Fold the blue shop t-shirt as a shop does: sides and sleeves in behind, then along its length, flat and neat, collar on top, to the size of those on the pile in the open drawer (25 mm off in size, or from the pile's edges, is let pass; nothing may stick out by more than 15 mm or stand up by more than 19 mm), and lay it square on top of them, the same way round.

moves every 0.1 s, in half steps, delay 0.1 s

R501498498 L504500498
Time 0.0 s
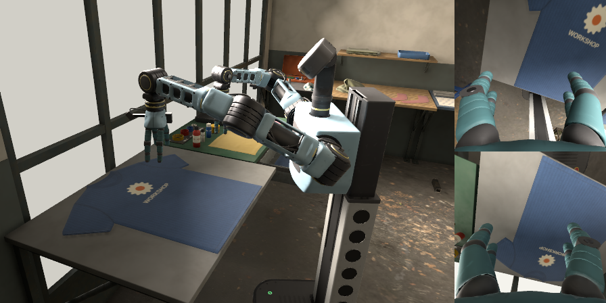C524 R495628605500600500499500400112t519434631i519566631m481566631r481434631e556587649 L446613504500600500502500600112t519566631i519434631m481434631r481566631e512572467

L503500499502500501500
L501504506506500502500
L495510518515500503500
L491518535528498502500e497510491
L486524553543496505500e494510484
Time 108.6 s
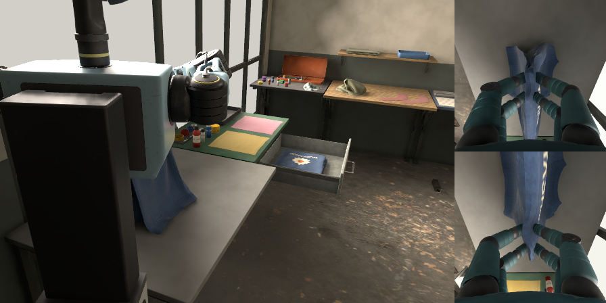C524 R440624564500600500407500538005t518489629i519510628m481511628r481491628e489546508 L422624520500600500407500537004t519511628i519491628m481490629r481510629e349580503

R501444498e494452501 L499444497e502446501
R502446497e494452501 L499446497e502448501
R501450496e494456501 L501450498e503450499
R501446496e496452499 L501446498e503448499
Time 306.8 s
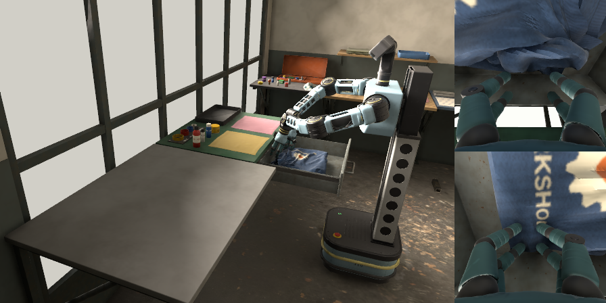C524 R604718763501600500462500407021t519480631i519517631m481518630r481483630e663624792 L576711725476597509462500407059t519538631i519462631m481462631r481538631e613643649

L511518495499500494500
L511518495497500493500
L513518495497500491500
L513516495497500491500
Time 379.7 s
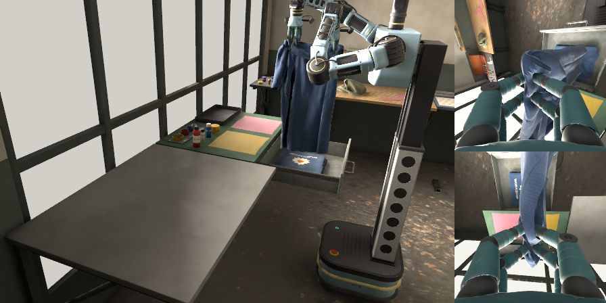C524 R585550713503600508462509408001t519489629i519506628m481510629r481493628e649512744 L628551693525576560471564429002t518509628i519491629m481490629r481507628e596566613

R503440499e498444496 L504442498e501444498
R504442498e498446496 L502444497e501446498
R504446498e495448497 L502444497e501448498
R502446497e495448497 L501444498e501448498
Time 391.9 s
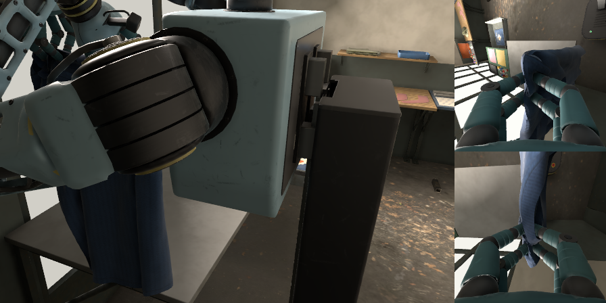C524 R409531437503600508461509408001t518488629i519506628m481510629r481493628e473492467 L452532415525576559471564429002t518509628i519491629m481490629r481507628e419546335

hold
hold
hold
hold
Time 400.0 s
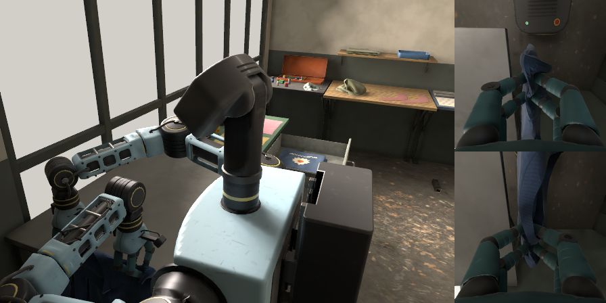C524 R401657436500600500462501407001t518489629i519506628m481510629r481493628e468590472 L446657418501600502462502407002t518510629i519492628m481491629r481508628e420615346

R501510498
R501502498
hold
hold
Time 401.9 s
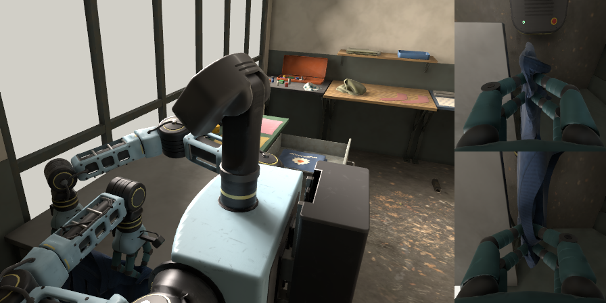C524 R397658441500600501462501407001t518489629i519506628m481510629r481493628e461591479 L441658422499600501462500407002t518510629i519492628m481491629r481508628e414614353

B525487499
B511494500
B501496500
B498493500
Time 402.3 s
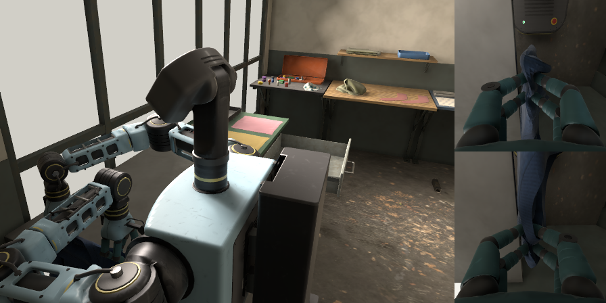C524 R389659450500600500462500407001t518489629i519506628m481510629r481493628e457590485 L433659432500600500462500407002t518510629i519492628m481491629r481508628e409614360

B499487500
B499480500
B499473500
B499468500
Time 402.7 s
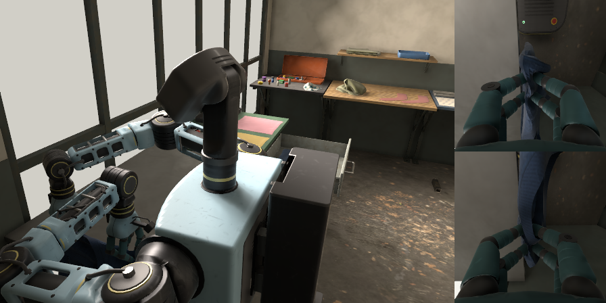C524 R392659455500600500462500407001t518489629i519506628m481510629r481493628e460590492 L437659436500600500462500407002t518510629i519492628m481491629r481508628e412614367

B499464500
B499459500
B499454500
B499449500
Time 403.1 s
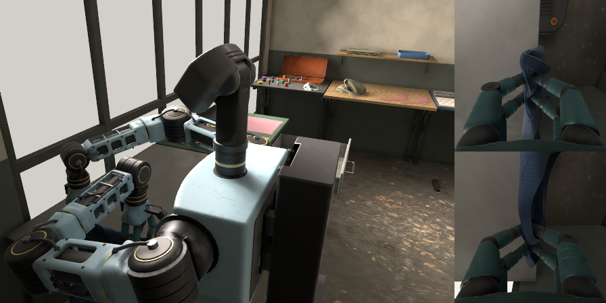C524 R399658470500600500462500407001t518489629i519506628m481510629r481493628e466590508 L443659451500600500462500407002t518510629i519492628m481491629r481508628e419614383

B498445500
B498442500
B498439500
B498436500
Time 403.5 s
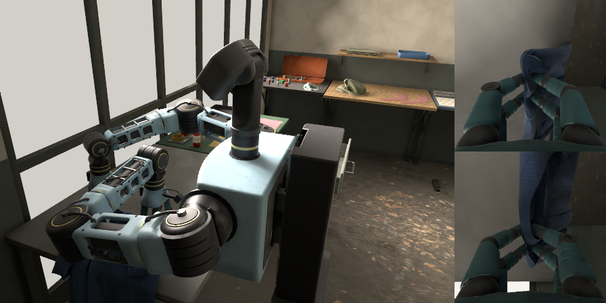C524 R408658493500600500462500407001t518489629i519506628m481510629r481493628e476590531 L452659474500600500462500407002t518510629i519492628m481491629r481508628e428614406

B498433501
B498432500
B498431500
B498430500
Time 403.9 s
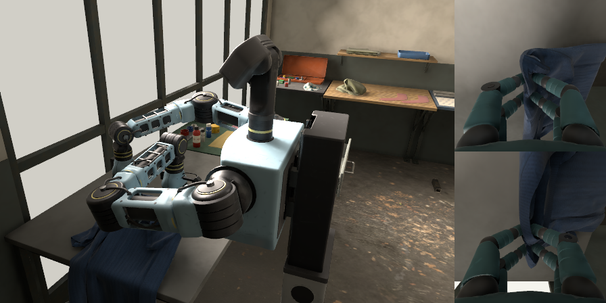C524 R418659519500600500462500407001t518489629i519506628m481510629r481493628e487590558 L463659501500600500462500407002t518510629i519492628m481491629r481508628e439614433

B498429500
B498429500
B498430500
B498431500
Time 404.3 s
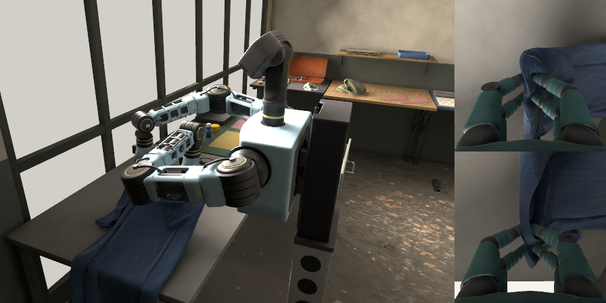C524 R430658548500600500462500407001t518489629i519506628m481510629r481493628e498590587 L474659529500600500462500407002t518510629i519492628m481491629r481508628e451614461

B497433500
B498435500
B498437500
B498440500
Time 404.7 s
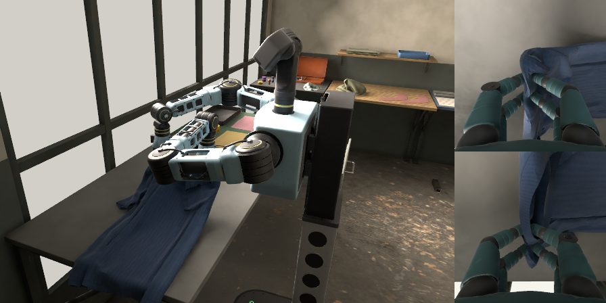C524 R441658574500600500462500407001t518489629i519506628m481510629r481493628e509590613 L485659556500600500462500407002t518510629i519492628m481491629r481508628e461614487

B498444501
B499448500
B499452500
B498457500
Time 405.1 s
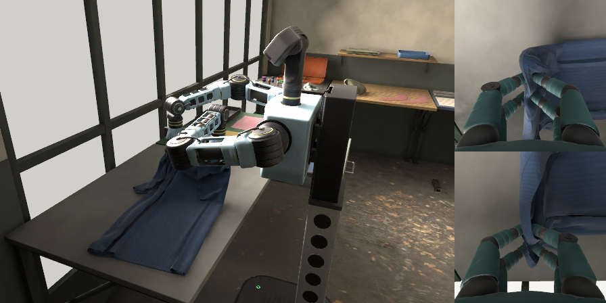C524 R450658596500600500462500407001t518489629i519506628m481510629r481493628e517590634 L494659578500600500462500407002t518510629i519492628m481491629r481508628e470614508

B498462500
B499466500
B500472500
B499478500
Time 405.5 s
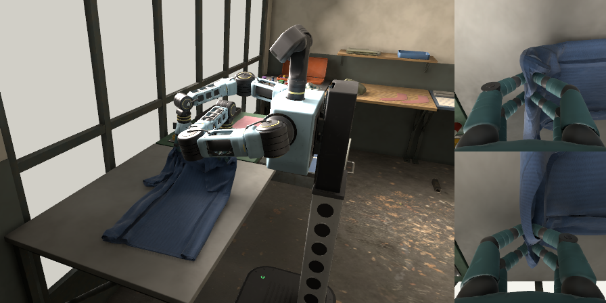C524 R456658611500600500462500407001t518489629i519506628m481510629r481493628e523590648 L500659592500600500462500407002t518510629i519492628m481491629r481508628e475614522

B499483500
B500489500
B500495500
hold
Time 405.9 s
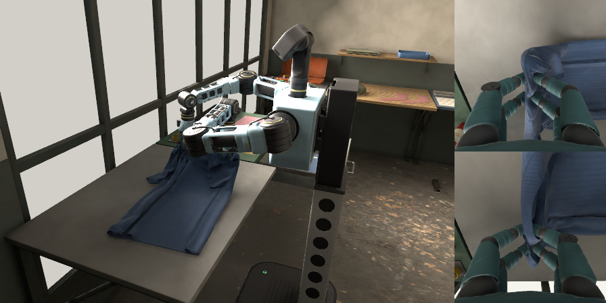C524 R458658617500600500462500407001t518489629i519506628m481510629r481493628e525590652 L503659598500600500462500407002t518510629i519492628m481491629r481508628e477614527

hold
hold
hold
hold
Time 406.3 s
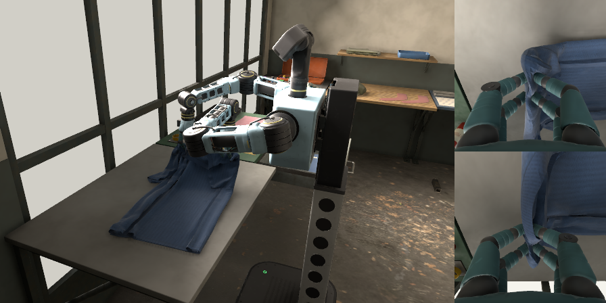C524 R458658617500600500462500407001t518489629i519506628m481510629r481493628e525590652 L502659598500600500462500407002t518510629i519492628m481491629r481508628e477614527

hold
hold
hold
R501498496 L501498496 B500499500
R498498492 L498498492 B500497500
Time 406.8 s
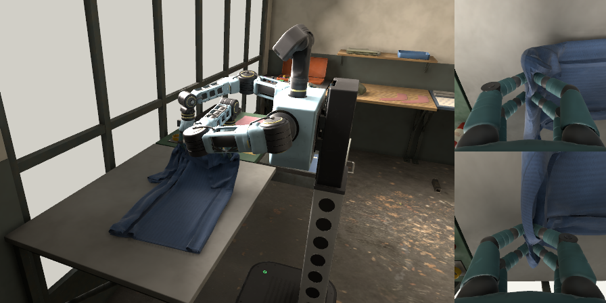C524 R458658617500600500462500407001t518489629i519506628m481510629r481493628e525590652 L503659598500600500462500407002t518510629i519492628m481491629r481508628e477614527

R498498489 L496500488 B500495500
R496498485 L496500485 B500493500
R495500482 L493500481 B500491500
R494500477 L494498477 B499490500
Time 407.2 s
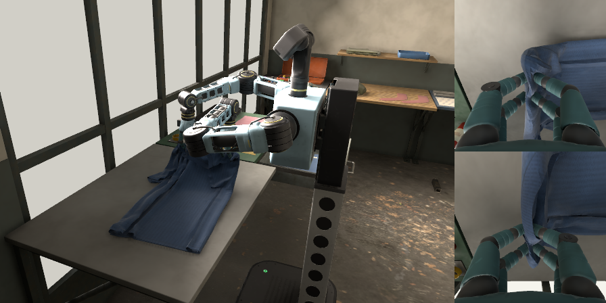C524 R458658618500600500462500407001t518489629i519506628m481510629r481493628e525590653 L503659599500600500462500407002t518510629i519492628m481491629r481508628e478614527

R492500473 L492498473 B499489500
R491498467 L490498469 B500488500
R489498466 L489498466 B500486500
R487498465 L486500464 B499485500
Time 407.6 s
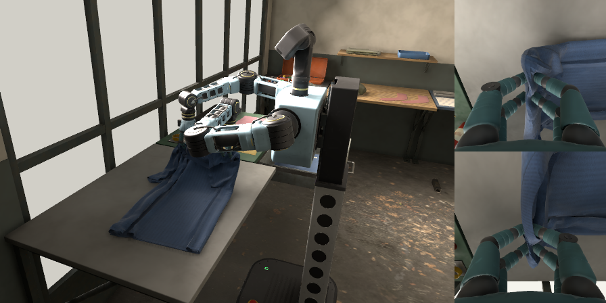C524 R458658618500600500462500407001t518489629i519506628m481510629r481493628e524591655 L503659599500600500462500407002t518510629i519492628m481491629r481508628e478615528

R489498463 L487500462 B499485500
R488498461 L488500461 B500484500
R488498458 L486500459 B500484500
R485500458 L485500458 B499483500
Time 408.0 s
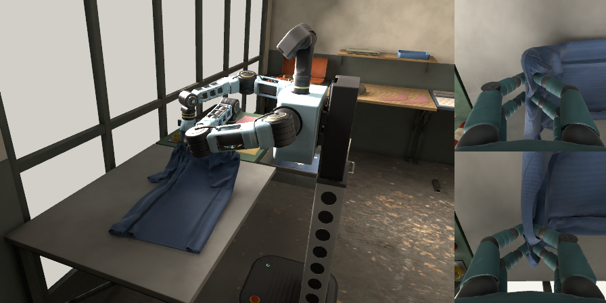C524 R459658618500600500462500407001t518489629i519506628m481510629r481493628e524591656 L503659600500600500462500407002t518510629i519492628m481491629r481508628e479615528

R485498458 L485498458 B499483500
R486498459 L488498458 B500484500
R486498459 L486498459 B500484500
R485500461 L484500460 B499484500
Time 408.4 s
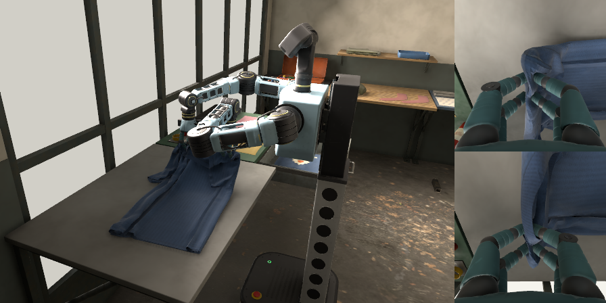C524 R459658618500600500462500407001t518489629i519506628m481510629r481493628e524592656 L503659600500600500462500407002t518510629i519492628m481491629r481508628e481615527

R487498462 L487500462 B499485500
R490498464 L490498464 B500487500
R489498466 L489498466 B500487500
R490500469 L487500469 B499488500
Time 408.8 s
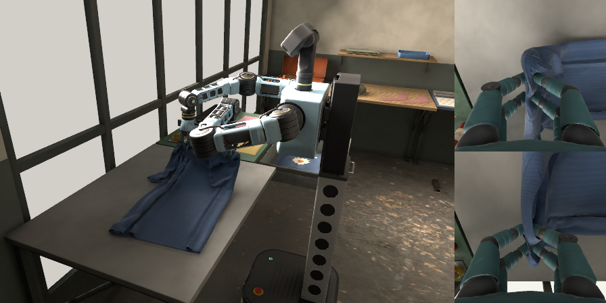C524 R458658618500600500462500407001t518489629i519506628m481510629r481493628e524593656 L503659599500600500462500407002t518510629i519492628m481491629r481508628e483615527

R492498473 L489500473 B499490500
R494498477 L494498477 B500491500
R495498479 L495498479 B500492500
R494500484 L496500485 B500494500
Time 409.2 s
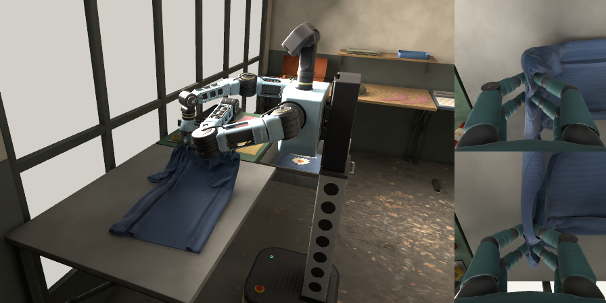C524 R458658618500600500462500407001t518489629i519506628m481510629r481493628e525594655 L503659599500600500462500407002t518510629i519492628m481491629r481508628e485615526

R498498489 L498500489 B500497500
L498498492 B500498500
R501498496
L501498498
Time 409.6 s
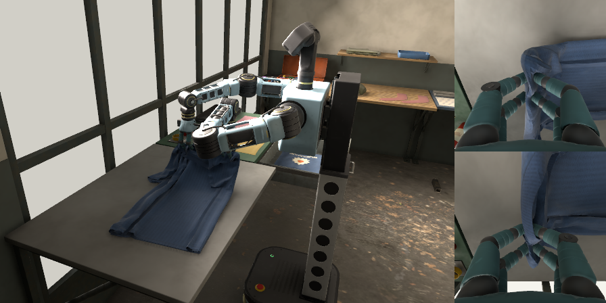C524 R458658617500600500462500407001t518489629i519506628m481510629r481493628e525594654 L503659599500600500462500407002t518510629i519492628m481491629r481508628e486615525

hold
hold
R506506509499500502500 L506506509497500501500
R509514518496500502500 L509514518496500502500
R513522528493500503500 L513522528493500503500
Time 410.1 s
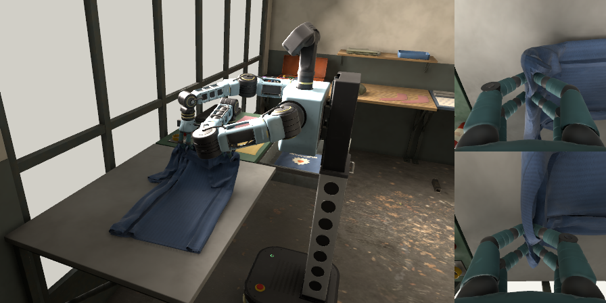C524 R458659618500600500462500407001t518489629i519506628m481510629r481493628e525594656 L503659599500600500462500407002t518510629i519492628m481491629r481508628e485615527

R515528534492500502500 L514526533493500503500
R516532537491500503500 L516530537493500503500
R516536540491500503500 L518534538491500503500
R518540541489500505500 L516540540489500505500
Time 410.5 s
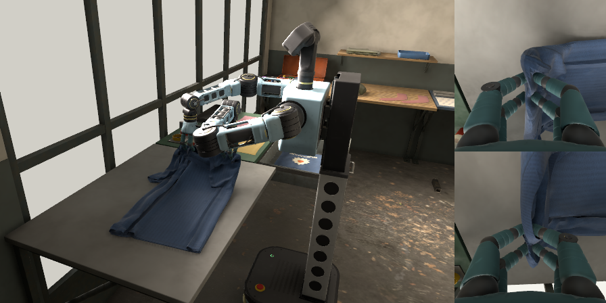C524 R460664623498600496462496408001t518489629i519506628m481510629r481493628e527596664 L505664604498600496462496407002t518510629i519492628m481491629r481508628e486617535

R519544544489500505500 L518544541489500505500
R517548546487500505500 L519548544488500507500
R517552546487500505500 L519552544488500507500
R516554544487500505500 L517554543486500507500
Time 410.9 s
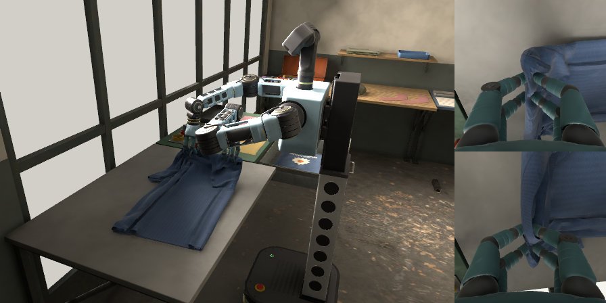C524 R462671629495599490462489408001t518489629i519506628m481510629r481493628e531600673 L507671611496599489463489408002t518510629i519492628m481491629r481508629e488620545

R517556543484500506500 L517556543486500507500m500535474
R514554541487500505500 L515554539487500505500
R513548535487500505500 L514548533488500507500
R510542528489500505500 L511540527491500506500
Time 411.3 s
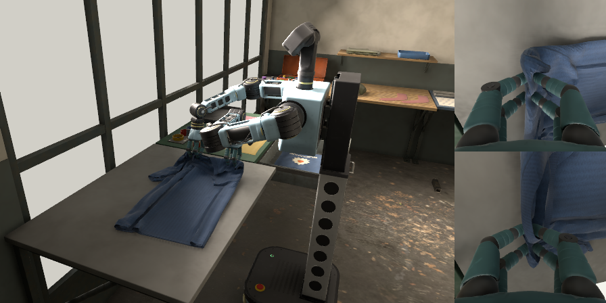C524 R464680636493598482463480409001t518489628i519506628m481510629r481493628e535605680 L509680617493598481463480409002t518510629i519492628m481491629r481508629e492622556

R509534523491500503500 L510534521492500504500
R508528517493500503500 L510528517493500503500
R505522513493500503500 L508524513495500504500
R505518511 L506518509496500502500
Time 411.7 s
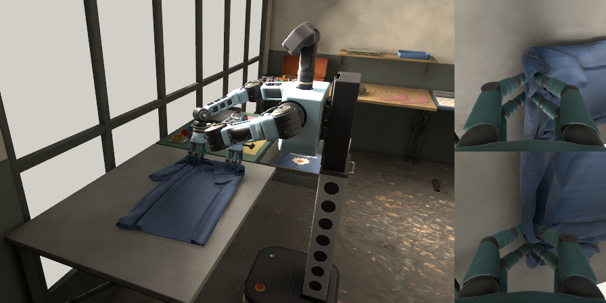C524 R465685640491597477463475410001t518489628i519506628m481510629r481493628e537608683 L511685621491597476464475410002t518510629i519492628m481491629r481509629e495624561

R504514508496500502500 L504514508
R504510505 L504510505499500502500
R503508502t500523487i500467475r500532476 L503508502i500533476
R503504502503500499500t500517492i500476484m500473483r500524485 L503504502503500499500t500483492i500525485m500526484r500475484
